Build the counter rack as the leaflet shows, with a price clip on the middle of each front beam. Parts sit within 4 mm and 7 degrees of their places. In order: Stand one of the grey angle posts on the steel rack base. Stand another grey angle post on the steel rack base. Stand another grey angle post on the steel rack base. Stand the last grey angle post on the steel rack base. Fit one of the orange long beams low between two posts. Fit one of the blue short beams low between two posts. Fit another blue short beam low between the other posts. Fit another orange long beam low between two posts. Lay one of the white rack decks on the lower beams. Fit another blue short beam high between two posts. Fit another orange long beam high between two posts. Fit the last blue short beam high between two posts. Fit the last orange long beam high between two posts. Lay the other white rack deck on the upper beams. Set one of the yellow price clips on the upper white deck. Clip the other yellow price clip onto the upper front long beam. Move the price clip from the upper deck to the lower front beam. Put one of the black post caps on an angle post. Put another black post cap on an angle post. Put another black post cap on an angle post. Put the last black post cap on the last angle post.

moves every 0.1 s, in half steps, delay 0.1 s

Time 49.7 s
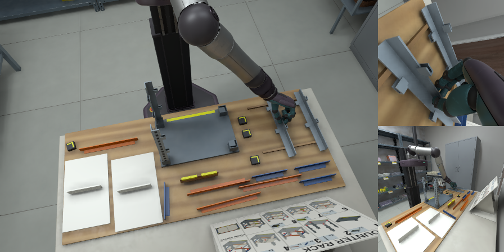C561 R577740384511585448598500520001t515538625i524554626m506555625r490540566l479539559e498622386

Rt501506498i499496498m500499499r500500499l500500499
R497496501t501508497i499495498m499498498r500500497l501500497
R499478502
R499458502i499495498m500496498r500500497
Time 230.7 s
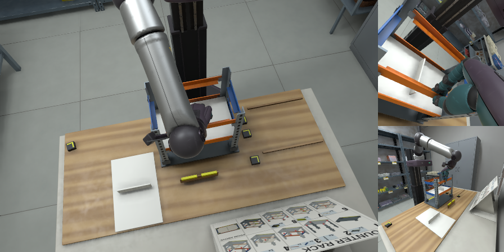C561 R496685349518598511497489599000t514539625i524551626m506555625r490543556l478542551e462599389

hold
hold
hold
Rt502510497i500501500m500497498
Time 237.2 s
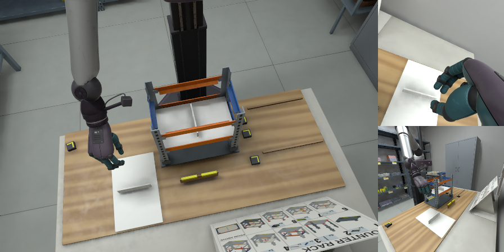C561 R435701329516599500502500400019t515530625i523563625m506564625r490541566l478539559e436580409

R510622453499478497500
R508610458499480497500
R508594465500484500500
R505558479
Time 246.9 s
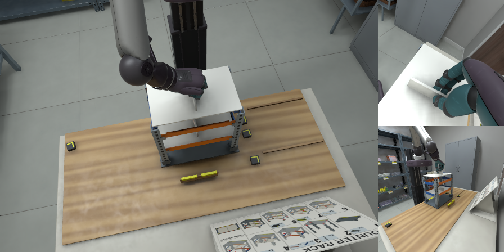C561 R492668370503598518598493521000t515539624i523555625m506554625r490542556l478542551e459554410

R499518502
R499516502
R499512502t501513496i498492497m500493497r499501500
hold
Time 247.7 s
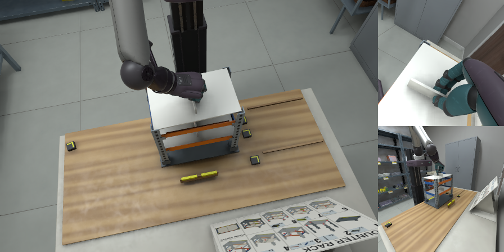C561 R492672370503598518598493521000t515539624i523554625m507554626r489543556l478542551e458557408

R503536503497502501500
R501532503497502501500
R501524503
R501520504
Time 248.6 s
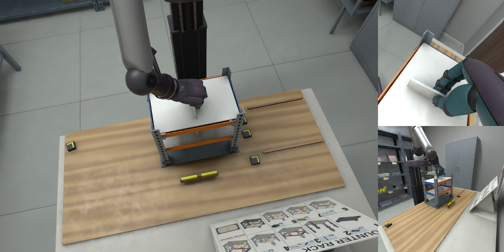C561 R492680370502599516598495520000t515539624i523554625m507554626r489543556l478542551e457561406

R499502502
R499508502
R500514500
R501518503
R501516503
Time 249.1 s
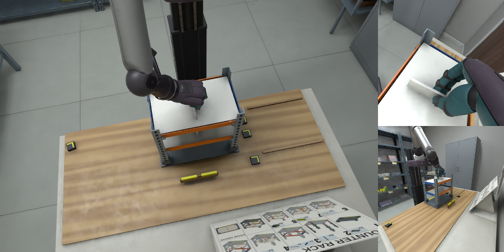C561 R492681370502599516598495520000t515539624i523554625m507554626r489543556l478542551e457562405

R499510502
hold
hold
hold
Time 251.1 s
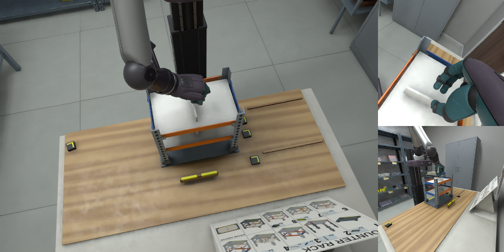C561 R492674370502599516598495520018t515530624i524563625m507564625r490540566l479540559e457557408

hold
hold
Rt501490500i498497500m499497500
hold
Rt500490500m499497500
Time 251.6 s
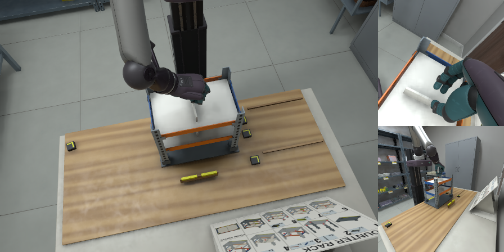C561 R492674370502599516598495520019t515529624i524563625m506563625r490540566l479539560e457558408

Rt500492500i499497500m499497500
Ri499497500m499496500
Rm499496500
Ri500497500m499496499
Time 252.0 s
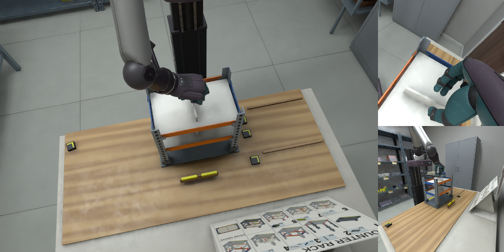C561 R492674370502599516598495520027t515517624i522559625m505559625r490540566l479539560e457558408

Ri500497500m499495499
Ri500497500m500496499
Ri499496499m500497499
hold
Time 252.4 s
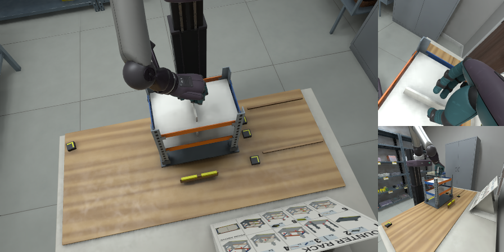C561 R492674370502599516598495520023t515516624i521555625m504553624r490540566l479539560e457558408

hold
R482492484497512503500
R463484465497524508500
R446478448496536511500t500501500
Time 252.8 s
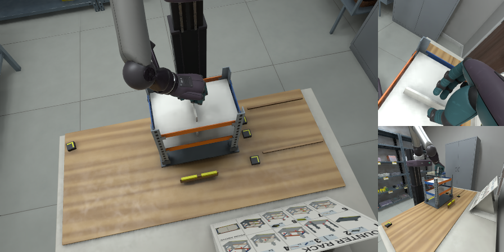C561 R492674370502599516598495518022t515516624i520552624m504552624r490540566l479539560e457557408

R439476442496542511500
R436474439496544513500
R435474436496544513500
R439474437496544513500
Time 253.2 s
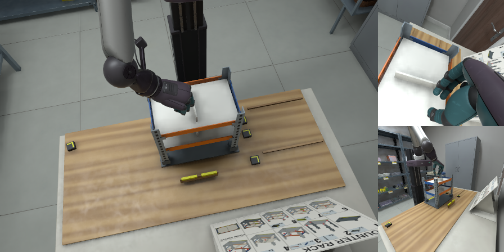C561 R482670359499599514600502495021t515516624i520552624m504552624r490540566l479539560e456555411

R441478438496544513500e511494499
R450482441498544512500
R460486442498542512500
R478490446500544513500
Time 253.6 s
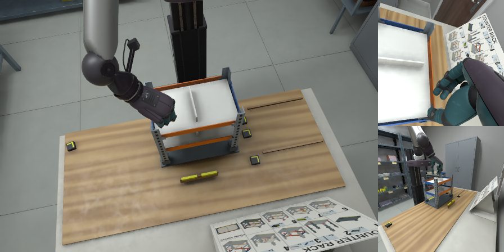C561 R470666347494599513593510465021t515517624i520552624m504552624r490540566l479539560e458554411

R493496451499544515500
R508498456502544513500
R522502461502542513500
R537520466504542514500
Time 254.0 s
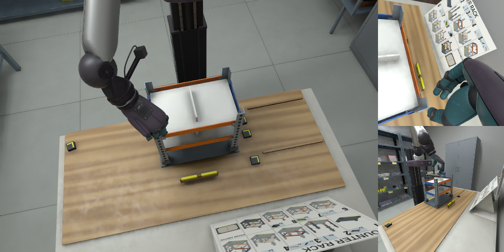C561 R469665338491598516580517442021t515517624i520552624m504552624r490540566l479539560e464554408

R549544472504542512500
R560574478505538510500
R563596483506534508500
R561610487506532508500
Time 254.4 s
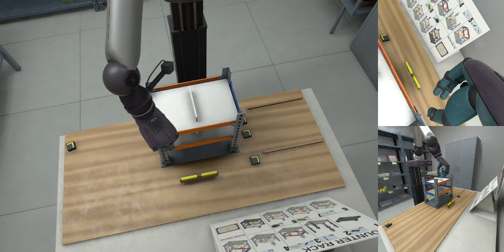C561 R477674333489597522562524425021t515517624i520552624m504552624r490540566l479539560e474558402

R559616488506530508500
R561616489504528508500
R559616488504528508500
R559616488504528508500
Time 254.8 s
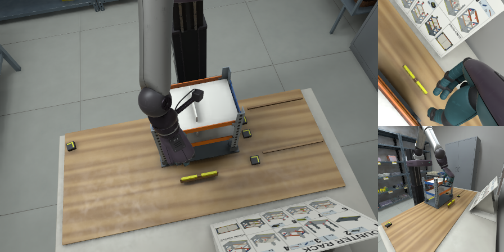C561 R486692330489595528548529417021t515517624i520552624m504552624r490540566l479539560e482567395

R559616488504528508500
R559616488504528508500
R558614490504528508500e594610479
R551602492504526506500e586606489
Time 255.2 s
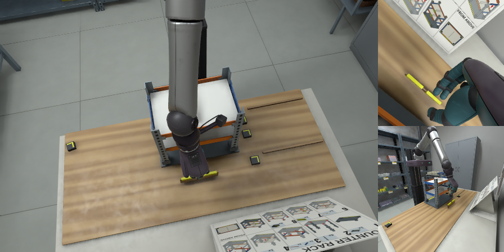C561 R497712328490594533532534412021t515517624i520552624m504552624r490540566l479539560e495584388

R544586494503520505500e573594497
R528554497501512503500
R513524500499506502500
R502504501
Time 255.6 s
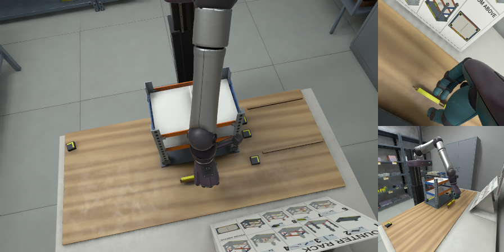C561 R505729327492593536519537409021t515517624i520552624m504552624r490540566l479539560e508601386

hold
hold
R497522501501500498500
R496542501
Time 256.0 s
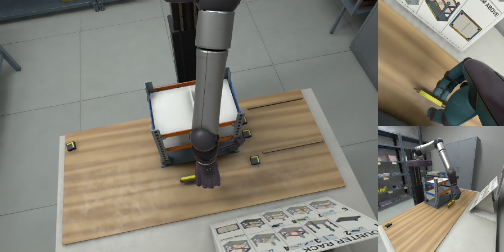C561 R506729326492593536518537409021t515517624i520552624m504552624r490540566l479539560e509601386

R496554501
R497546501
R499530502
hold
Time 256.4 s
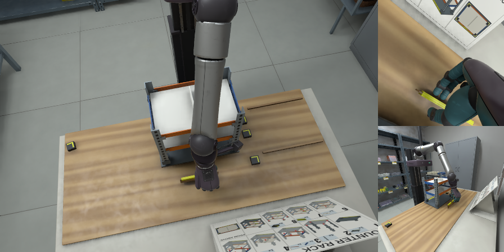C561 R505737326493593537518537409021t515517624i520552624m504552624r490540566l479539560e507609386

hold
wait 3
Rt497502501i500497499m501497498
hold
Rm500497498
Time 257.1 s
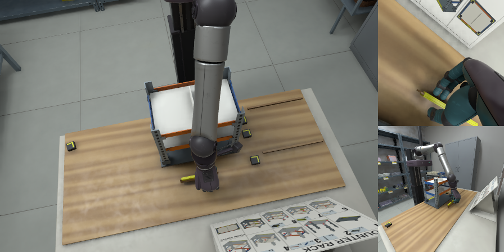C561 R505739326493593536518537409019t514517625i520551624m505551623r490540566l479539560e507610386

Rt500504500m500497498
Rt500505500m500497498
hold
Rt500504500m500498499
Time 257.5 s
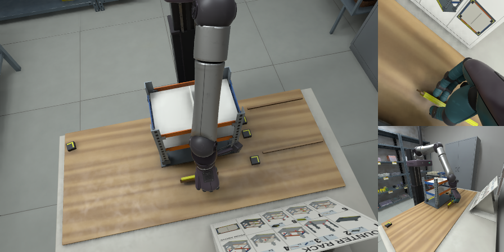C561 R505739326493593536518537409012t513522625i520549623m505547620r490540566l479539560e507610386

Rt501504500m500499499
Rt501504500
Rt501504500
Rt501505500m500499499
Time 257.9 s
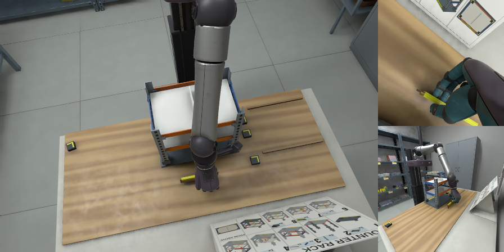C561 R505739326493593536518537409008t513525625i520549623m505546619r490540566l479539560e507610386

hold
Rt501505500
R499496502t501506499m500498498
R499484502t502508499m500497498
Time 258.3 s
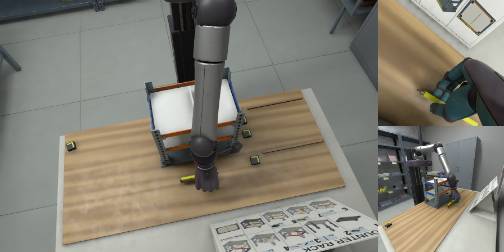C561 R505738326493593536518537409007t514526626i520549623m505546619r490540566l479539560e507610386

R500468500t502509499
R500450500m500497498
R499440502
R497452501
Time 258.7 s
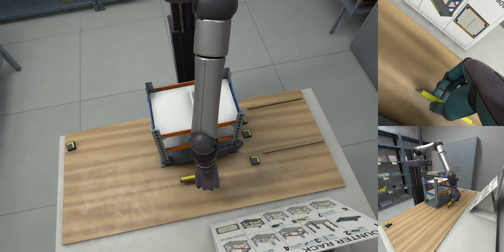C561 R505733326493593536519537409005t515528626i520549623m504546619r490540566l479539560e507606386

hold
Rt499506499m501498499
Rt497507498m501498498
Rt497508498m501497498
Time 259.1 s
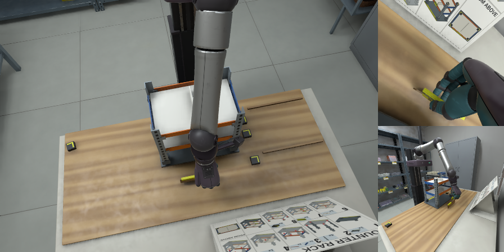C561 R505728326493593536518537409004t516529626i521550624m504546619r490540566l479539560e508601386

R499492504
R497462508502500501500t497509497m500497498
R494424511504500501500
R494388513506498500500
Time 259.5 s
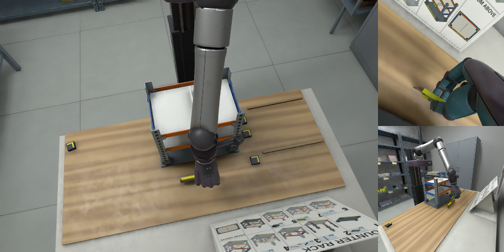C561 R505725327493593537518538409004t515529625i521550624m505547619r490540566l479539560e508599386

R492372516508498501500
R492366518508498501500e517400531
R490370518508498501500
R492384516508498501500
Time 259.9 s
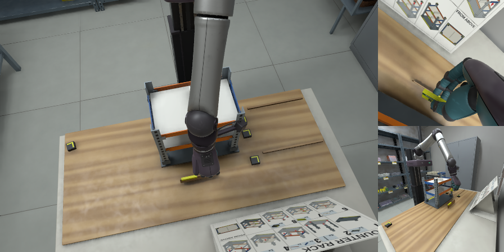C561 R504704329492591540519541411004t514530625i521550624m505547619r490540566l479539560e509582390

R493402515508498503500
R494416513508498503500
R492422512508498503500
R492426518508498501500
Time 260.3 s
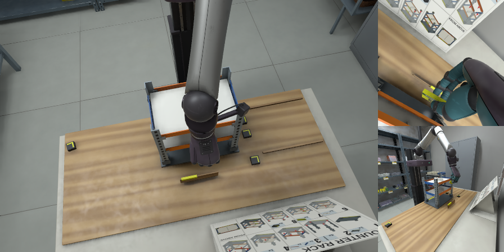C561 R503687332490589544520545413004t514530625i521550624m505547619r490540566l479539560e511569396

R488434523510498501500
R484456535516496503500
R479480544522496503500
R477496551526494504500
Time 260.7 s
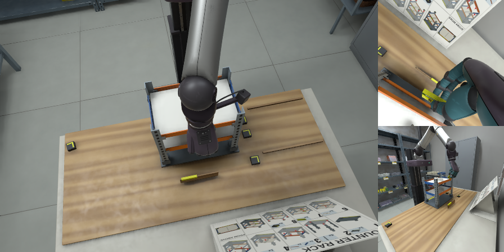C561 R501676336488586550520551416004t514530625i521550624m505547619r490540566l479539560e511562400

R475506551526494504500
R480524542520496504500
R486540529512498502500e507530485
R492536516506498502500e506526487
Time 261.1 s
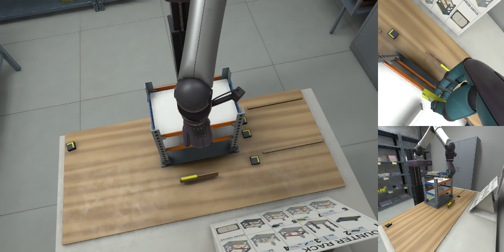C561 R497678345485578561521563425004t514530625i521550624m505547619r490540566l479539560e511563399

Re504516493
hold
hold
R499504502492502499500
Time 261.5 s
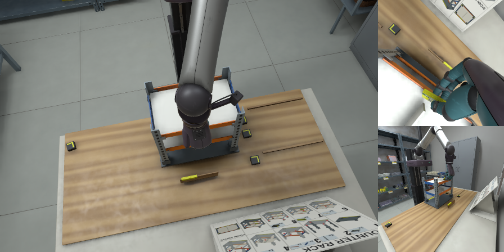C561 R497682346484577562521564426004t514530625i521550624m505547619r490540566l479539560e512566398

R497508501485504499500
R498508499
R499506496
R499508497t501507499m500498499
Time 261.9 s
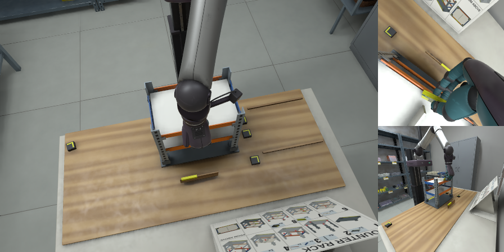C561 R497683345485581557520559422005t514529625i520550623m505548619r490540566l479539560e511565398

R498510499
R496512505
R498510506502500501500
R498508506t500508498
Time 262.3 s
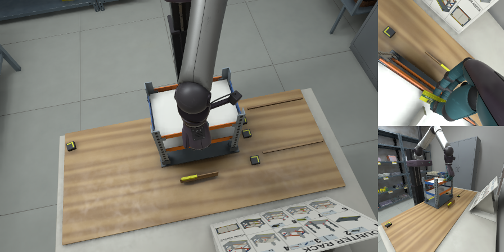C561 R497685345485581557520559422006t514528626i520550623m505548619r490540566l479539560e511565398

Rt500507499
hold
hold
Rt502497500i501502500m500501501
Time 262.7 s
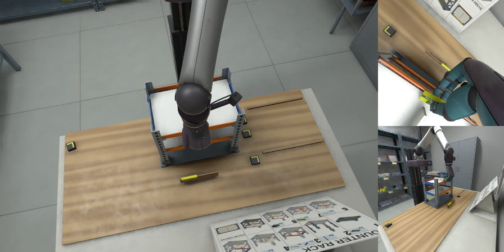C561 R497685345485580558520560423006t514527626i520549623m505547619r490540566l479539560e512566397

Rt504495500
Rt505495500
Rt505494500i500498499m500501501
Rt500494500
